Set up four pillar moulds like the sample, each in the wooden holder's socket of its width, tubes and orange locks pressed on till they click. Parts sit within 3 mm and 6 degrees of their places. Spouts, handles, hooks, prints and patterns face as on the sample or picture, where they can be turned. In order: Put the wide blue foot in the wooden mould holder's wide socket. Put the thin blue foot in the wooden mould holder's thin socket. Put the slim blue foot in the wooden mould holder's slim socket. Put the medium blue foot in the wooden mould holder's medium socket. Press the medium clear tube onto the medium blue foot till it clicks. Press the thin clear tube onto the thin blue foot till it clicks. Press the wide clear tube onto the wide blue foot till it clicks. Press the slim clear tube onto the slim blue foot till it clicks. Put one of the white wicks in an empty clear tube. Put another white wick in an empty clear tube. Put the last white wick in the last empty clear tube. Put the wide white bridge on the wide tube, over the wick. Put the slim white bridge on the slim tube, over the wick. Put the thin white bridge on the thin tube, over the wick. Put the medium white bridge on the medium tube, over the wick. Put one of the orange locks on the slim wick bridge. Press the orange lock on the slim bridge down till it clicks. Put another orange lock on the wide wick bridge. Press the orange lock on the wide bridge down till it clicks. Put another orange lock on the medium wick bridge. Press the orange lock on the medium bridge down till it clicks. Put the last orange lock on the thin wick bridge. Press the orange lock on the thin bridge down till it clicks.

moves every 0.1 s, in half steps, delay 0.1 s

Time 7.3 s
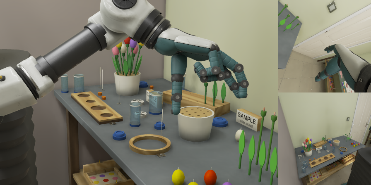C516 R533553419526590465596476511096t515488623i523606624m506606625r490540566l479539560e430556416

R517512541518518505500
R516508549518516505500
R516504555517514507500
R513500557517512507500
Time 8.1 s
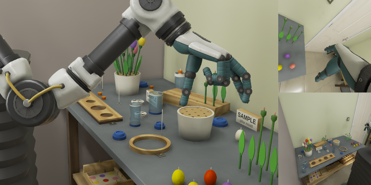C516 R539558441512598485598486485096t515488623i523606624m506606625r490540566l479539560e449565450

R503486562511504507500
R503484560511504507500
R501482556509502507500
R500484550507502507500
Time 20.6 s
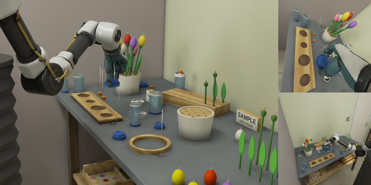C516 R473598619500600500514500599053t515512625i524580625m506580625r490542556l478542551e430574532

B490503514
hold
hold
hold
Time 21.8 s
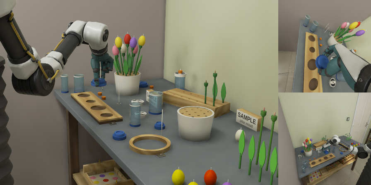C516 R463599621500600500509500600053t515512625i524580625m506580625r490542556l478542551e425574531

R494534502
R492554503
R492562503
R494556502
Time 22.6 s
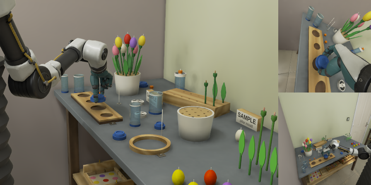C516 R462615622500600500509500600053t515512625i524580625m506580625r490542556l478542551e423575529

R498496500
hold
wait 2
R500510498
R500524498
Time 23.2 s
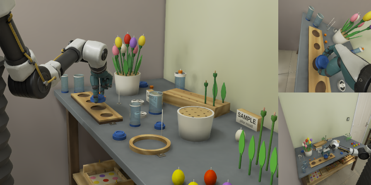C516 R462615622500600500509500600053t515512625i524580625m506580625r490542556l478542551e423575529

R498528496
R498522498
R498518498
R498512500
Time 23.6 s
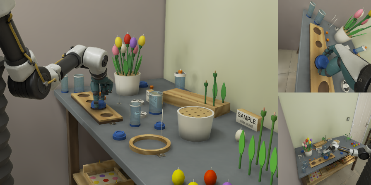C516 R462621622500600500509500600053t515512625i524580625m506580625r490542556l478542551e423576529

R496506500
hold
hold
Rt500506500i500497500m500497500
Rt501500500i500500501m500499500
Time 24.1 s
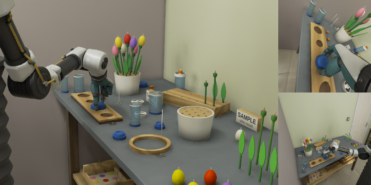C516 R462623622500600500509500600053t515512625i524580625m506580625r490542556l478542551e423576529

Rt500498500i500502500m500502500
Rt500496500i500504500m500505500
Rt500494500i500508500m500509500r500499502l500499501
Rt500493500i500507500m500509500l500500503
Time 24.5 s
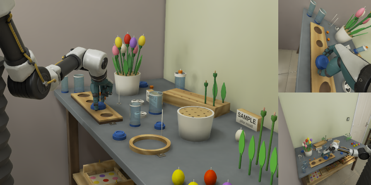C516 R462623622500600500509500600059t515509625i524583625m506583625r490542556l478542551e423576529

Rt500494500m500508500r500499506l500499503
Rt500499499m501506500r500499504l501497504
Rt500502500l501498505
Rr500500502
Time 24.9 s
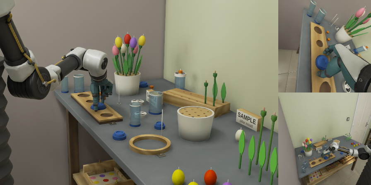C516 R462623622500600501509499600071t515503624i524589625m506591625r490540562l478539556e423576529

R498492500m500501501r500500502
R498482500i500499500r500500504l500500502
R500470500t500506500i499497500m500496500r500500502l500500501
R498460500t501510500i499495500m500494500r500501498l501501498
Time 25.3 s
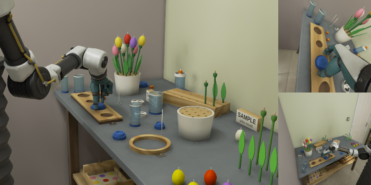C516 R462621622500600500509500600070t515505625i524588625m507592626r490540565l478539559e423576529

R498464498t500501500i499500500m500499500r500500501l501500500
R498478498t500495500i500502500m500499500
Rm500501500r500500502
hold
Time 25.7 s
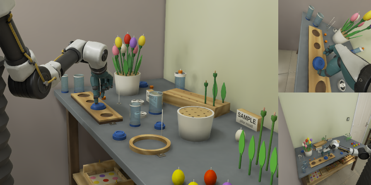C516 R462616622500600500509500600066t515507625i523587625m507589625r490540566l479539559e423575529

hold
R513486489500494500500t500504500i500495500m500495500
R530472476500490500500t500509500
R551458462500486500500t500504500i500495500m500495500
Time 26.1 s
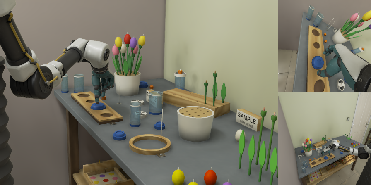C516 R464614621500600500506500600064t515507625i523585625m507586625r490540566l479539559e424575528

R564452451500484500500t500503500i500495500m500495500
R573448446500482500500t500499500i501500500m500499500
R573450446500480500500t500504500i500498500m500498500r500500499
R575452446500480500500t500503500m500498500r500500501
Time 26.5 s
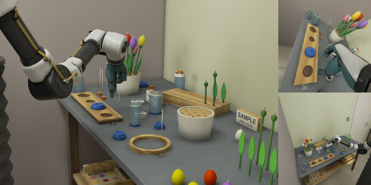C516 R479605610500600500494500600056t515511625i524581625m507582625r490540566l479539559e440574521

R575456446500480500500i500497500r500500501
R577468444500480500500t500499500i501500500m500499500
R579482440500478500500t500500499i500499500m500499500
R579500440500478500500
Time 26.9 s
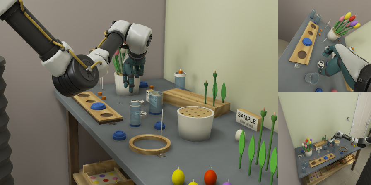C516 R495598599500600500479500598051t515513625i524580625m506580626r490540566l479539559e459566511

R579514442500480500500t500501500
R575528446500482500500
R566540451500482500500
R551558460500486500500
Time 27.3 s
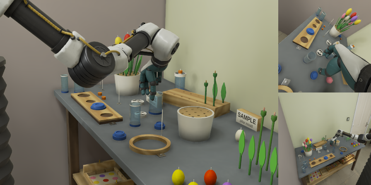C516 R512602586500600500465500594050t515514624i523579625m506579626r490540566l479539559e470557505

R538570471500488500500
R524564482
R511546491500496498500
R500522494
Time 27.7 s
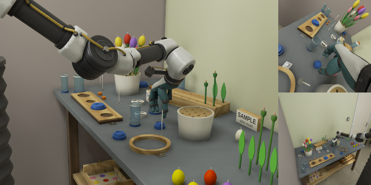C516 R520616581499600500458499591050t515514625i523579625m506579626r490540566l479539559e471553512

hold
hold
R498496498
hold
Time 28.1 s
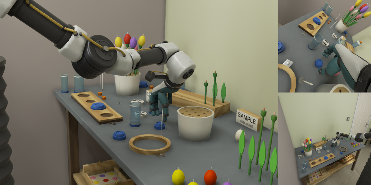C516 R520618581500600500457500590050t515514625i523579625m506579626r490540566l479539559e471553513

hold
hold
R496516498
R496534496
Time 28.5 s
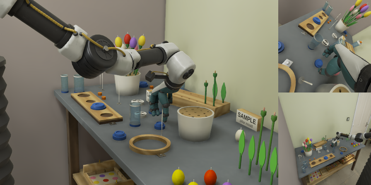C516 R521619581500600500457500590050t515514625i523579625m506579626r490540566l479539559e471553514

R496536496
R496524500
R496510500
R496500498
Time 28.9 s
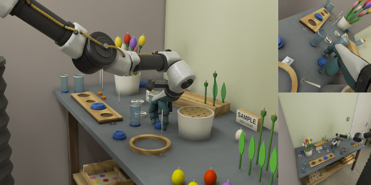C516 R521626581500600500457500590050t515514625i523579625m506579626r490540566l479539559e470552519

hold
hold
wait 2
R494494498
hold
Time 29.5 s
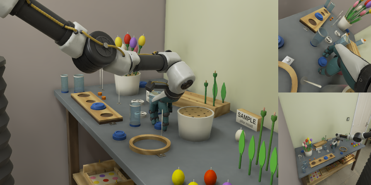C516 R521626581500600500457500590050t515514625i523579625m506579626r490540566l479539559e470551520

hold
R496494498
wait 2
Rt500512500i500488500m500488500
hold
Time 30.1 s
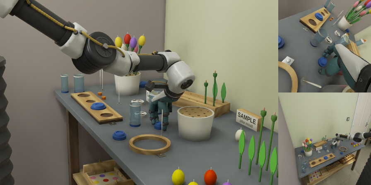C516 R520626581500600500457500590049t515515625i523579625m506579626r490540566l479539559e470552519

Rt500512500i500488500m500488500
Rt500500499i500498500m500499500
Rt500505498i500498499m500498498r500500499
Rt501510498i499496499m500496498r500500497l500500498
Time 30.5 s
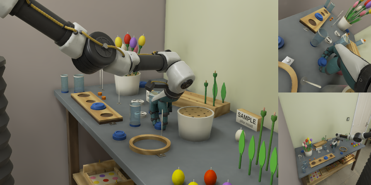C516 R520626581500600500457500590034t515521625i524569626m507570626r490540566l479539559e470552519

Rt501514497i499494498m500495498
Rt501512498r500500497l501500497
Rt501512497i499493498m499494498r500500497
Rt501512498r500500497l501501497
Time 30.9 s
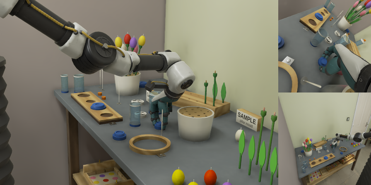C516 R520626581500600500457500590032t515523624i524569625m507570625r490540563l479539557e470552519

Rr500500497
hold
Rr500501497l500500498
hold
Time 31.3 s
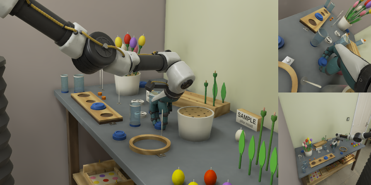C516 R520626581500600500457500590032t515522624i524569625m506569625r490540560l479540554e470552519

R494482500
R494458502r500501498l500501498
R487432507500502500500
R475412516
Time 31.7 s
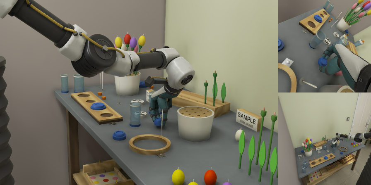C516 R520621581500600500458500591032t515522624i524569625m506569625r490541557l479540552e470553516

R462404527500504500500r499501499l500501499
R455404534500504500500
R446420544500506500500
R435444555500506502500
